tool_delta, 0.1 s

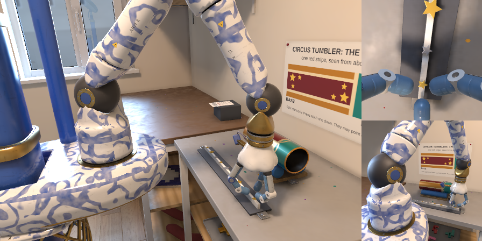R 161 395 554, -4 100 7, 99 5 -15, 20, tips 0 -18 133, 15 9 132, -15 9 133. Base. Camera 429, -2 32 95, 100 6 0

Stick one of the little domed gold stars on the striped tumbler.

R498501504500500500501t500500500i501500500m499500500 B500500500
